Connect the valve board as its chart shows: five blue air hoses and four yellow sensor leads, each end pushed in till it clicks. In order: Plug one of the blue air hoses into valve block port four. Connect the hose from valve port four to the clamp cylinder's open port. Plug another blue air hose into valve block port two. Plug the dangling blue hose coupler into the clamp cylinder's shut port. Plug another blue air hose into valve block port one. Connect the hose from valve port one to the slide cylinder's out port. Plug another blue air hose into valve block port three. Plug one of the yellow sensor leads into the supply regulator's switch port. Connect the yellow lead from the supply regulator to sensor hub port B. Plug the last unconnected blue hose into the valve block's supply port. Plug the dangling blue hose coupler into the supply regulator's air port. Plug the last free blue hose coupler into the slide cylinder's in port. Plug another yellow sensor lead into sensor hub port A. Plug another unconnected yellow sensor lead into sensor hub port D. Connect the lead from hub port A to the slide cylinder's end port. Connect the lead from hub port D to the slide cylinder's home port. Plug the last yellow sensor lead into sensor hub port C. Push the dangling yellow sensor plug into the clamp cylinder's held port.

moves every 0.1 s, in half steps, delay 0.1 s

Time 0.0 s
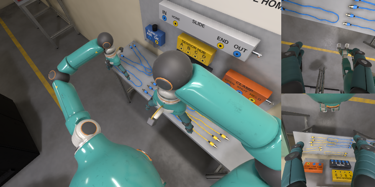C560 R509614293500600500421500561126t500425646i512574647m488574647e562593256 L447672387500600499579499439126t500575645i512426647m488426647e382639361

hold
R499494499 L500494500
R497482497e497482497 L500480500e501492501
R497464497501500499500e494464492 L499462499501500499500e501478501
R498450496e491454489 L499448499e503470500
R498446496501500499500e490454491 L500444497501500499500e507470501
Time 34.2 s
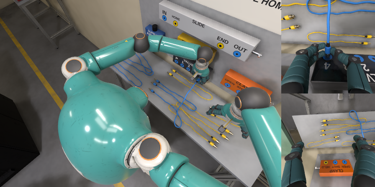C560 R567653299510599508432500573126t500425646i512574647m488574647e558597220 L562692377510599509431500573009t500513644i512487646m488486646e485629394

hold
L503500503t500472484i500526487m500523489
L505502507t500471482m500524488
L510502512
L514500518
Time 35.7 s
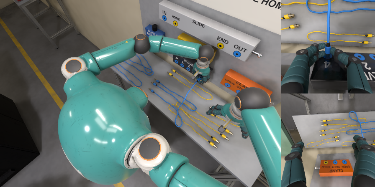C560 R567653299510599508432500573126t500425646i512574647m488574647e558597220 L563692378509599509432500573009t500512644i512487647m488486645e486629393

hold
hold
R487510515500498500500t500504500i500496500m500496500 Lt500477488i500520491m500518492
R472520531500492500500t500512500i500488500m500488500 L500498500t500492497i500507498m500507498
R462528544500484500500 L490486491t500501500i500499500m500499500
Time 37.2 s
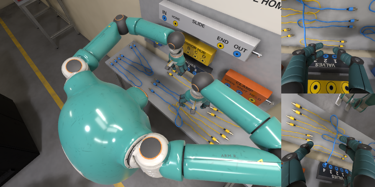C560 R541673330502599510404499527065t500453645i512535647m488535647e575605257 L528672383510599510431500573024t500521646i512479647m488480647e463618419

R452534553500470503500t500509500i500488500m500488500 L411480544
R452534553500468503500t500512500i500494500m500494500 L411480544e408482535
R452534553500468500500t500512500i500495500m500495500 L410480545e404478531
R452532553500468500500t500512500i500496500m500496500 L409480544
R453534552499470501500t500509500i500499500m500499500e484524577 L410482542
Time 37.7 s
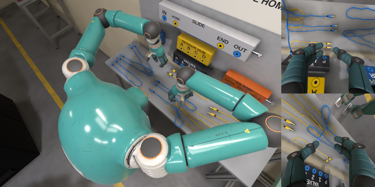C560 R526683346498600509400499494035t500470646i512522647m488522647e575615284 L501666397510599509431500573025t500521645i512479647m488480647e432614432

R454532553500468500500t500508498i500492498m500492498e477520573 L411478544
R453534552500468500500t500503500i500499500m500499500e474524571 L411480544
R452534553500468500500t500507498i500495499m500495499 L411480544
R452536553499470501500t500517494i500489496m500489496 L411482544
R452534553501468501500t500502500i500499500m500499500 L410480545
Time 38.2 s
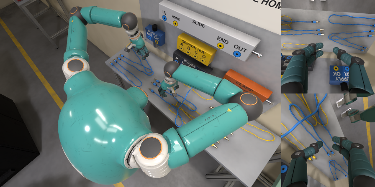C560 R514692361495600507406498465016t500482643i512516645m488516645e568621304 L477660409510599509431500573025t500521645i512479647m488480647e402608431

R452534553501468501500t500496502i500505501m500505501 L411480544499500501500
R453536552500468500500i500508503m500508503 L417480541
R453538552499468499500 L425484537
R454540550500470500500 L441488530
R456542549500472500500 L460490520
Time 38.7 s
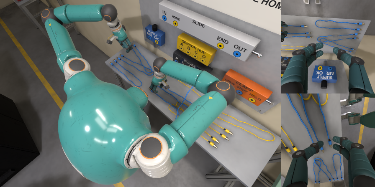C560 R501702376493600504421497439024t500479645i512520647m488520647e556630320 L456656420510599508431501573025t500521645i512479647m488480647e376600420

R460548544500476500500 L482494511
R465550538500484500500 L494498503
R474544528501492501500
R484534518
R493520507
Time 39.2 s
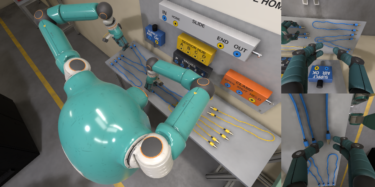C560 R493714385492600503430496429024t500479645i512520647m488520647e545638329 L454655421509599508431500573025t500521645i512479647m488480647e373599417

R499508501
R500502500
hold
R500500500
hold
R500502500
R500514500500498500500e497500503
R500528497
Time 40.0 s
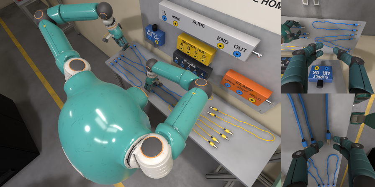C560 R493716385492600503430497429024t500479645i512520647m488520647e545639329 L454655421509599508431500573025t500521645i512479647m488480647e374599418

R500534497500498500500
R500534497
R499528499
R500524500
R500514500
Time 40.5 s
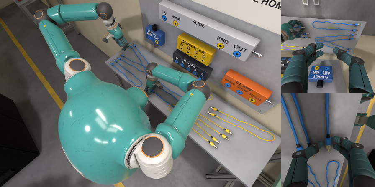C560 R493724385492600503431497428024t500479645i512520647m488520647e543643329 L454655421509599508431500573025t500521645i512479647m488480647e374599418

hold
hold
hold
R501502499t500498501
R501496499
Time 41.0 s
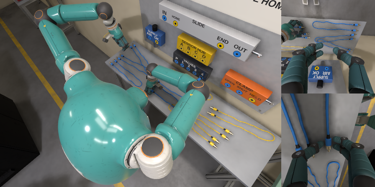C560 R493724385492600503431497428024t500479645i512520646m488520647e543643329 L454655421509599508431500573025t500521645i512479647m488480647e374599418

R501498499
R503502500t500499501
R501508499
R500510500t500501500
R499512499t500499500
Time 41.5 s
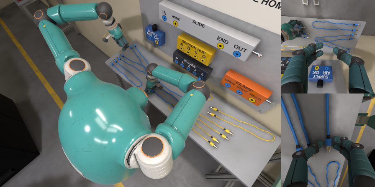C560 R493724385492600504431497428024t500479645i512521647m488520647e543643329 L454655421509599508431500573025t500521645i512479647m488480647e374599418

Rt500505500i500495500m500495500
Rt500504500
R500510497m500494500
Rt500504500i500495500m500494500
Rt500504500i500495500m500494500
Ri500495500m500494500
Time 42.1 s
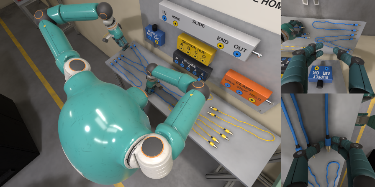C560 R493724385492600503431497428015t500482645i512517647m488514647e543643329 L454655421509599508431500573025t500521645i512479647m488480647e374599418

Rt500499500i500495500m500499499 L501500501
Ri500495500
Ri500495500m500500499
Ri500495500
Rt500503499i500498499m500497499
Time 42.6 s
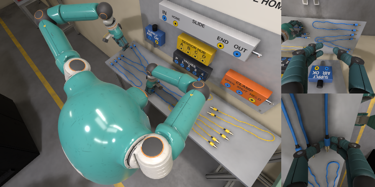C560 R493724384492600503431497428014t500482645i512513647m488512647e543643329 L454655421509599508431500573025t500521645i512479647m488480647e374599418

Rt500511496i500493497m500491497
Rt500518493i500488495m500486495
R501510499t500518492i500487494m500486494
R501506499t500517493i500487495
R501502499
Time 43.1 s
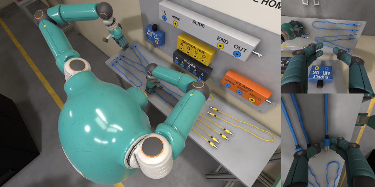C560 R493724385492600503431497428009t500484644i512511646m488510646e543643329 L454655421509599508431500573025t500521645i512479647m488480647e374599418

R501496499
R501488499
R500478500
R500472500
R500472500
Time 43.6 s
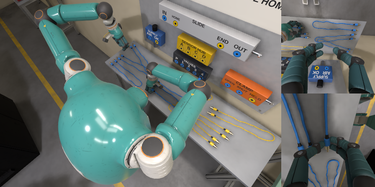C560 R493720384492600503431497428009t500484644i512511646m488510646e544641329 L454655421509599508431500573025t500521645i512479647m488480647e374599418

R499474499
R500480500
hold
hold
hold
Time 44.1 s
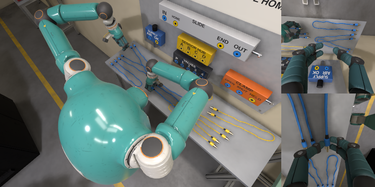C560 R493716384492600503431497428009t500484644i512511646m488510646e545638329 L454655421509599508431500573025t500521645i512479647m488480647e374599418

hold
R507482495500504500500
R517460491500508500500
R532448486500518500500e533460481
R546446479500528500500
R553448475500534500500
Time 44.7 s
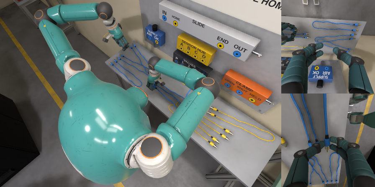C560 R499706381493600505422497438009t500484644i512511646m488510646e552631324 L454655421509599508431500573025t500521645i512479647m488480647e374599418

R554454473500536500500
R558458472499536499500
R560460473499536499500
R560462473500536500500
R559464470500536500500
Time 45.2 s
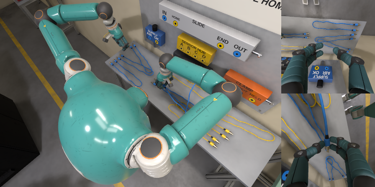C560 R513695374495600507407498464009t500484644i512511646m488510646e561625315 L454655421509599508431500573025t500521645i512479647m488480647e374599418

R559466470499536499500
R562466470499536499500
R562468470499536499500e526470448
R562468470500534500500
R565472470501536499500
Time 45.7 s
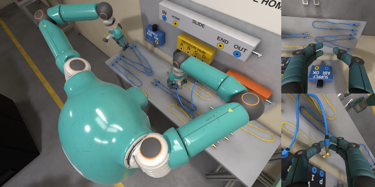C560 R530686366498600508400498497009t500484644i512511646m488510646e570618300 L454655421509599508431500573025t500521645i512479647m488480647e374599418

R565476467499536499500
R565478467499536499500
R566480469499536499500
R566482469499536499500
R566482469500534497500e509482451
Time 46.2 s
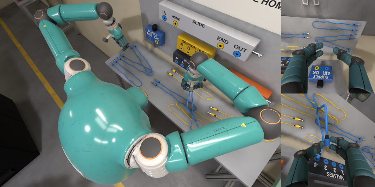C560 R549679356502600508406499534009t500484644i512511646m488510646e575613282 L454655421509599508431500573025t500521645i512479647m488480647e374599418

R568482470500534497500e506480452
R568482470500536500500
R568484473500536500500
R571490475499534499500
R576490482499530499500
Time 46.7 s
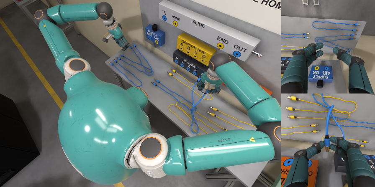C560 R566675349505600507420499560009t500484644i512511646m488510646e576610272 L454655421509599508431500573025t500521645i512479647m488480647e374599418

R575494489499524499500
R559500500499514499500
R541504508
R523504507
R509500502501500499500
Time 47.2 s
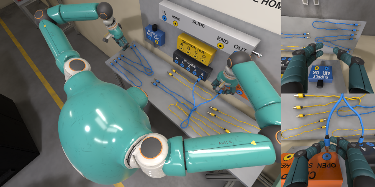C560 R582674348506600506430500571009t500484644i512511646m488510646e576611270 L454655421509599508431500573025t500521645i512479647m488480647e374599418

hold
R500500500
hold
hold
R507498507500498500500
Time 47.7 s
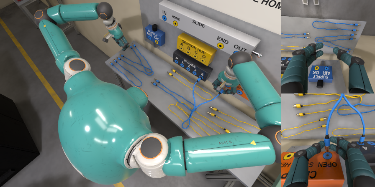C560 R582674348507600506430500572009t500484644i512511646m488510646e576611270 L454655421509599508431500573025t500521645i512479647m488480647e374599418

R513496512
R512498511500498500500
R509502508
R507504507
R507504507
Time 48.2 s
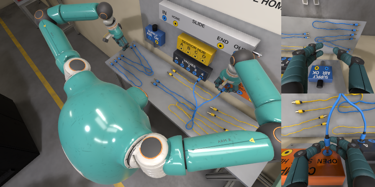C560 R585674350507600506429500571009t500484644i512511646m488510646e576611272 L454655421509599508431500573025t500521645i512479647m488480647e374599418

R507502507
R507500507
R506500505
hold
hold
hold
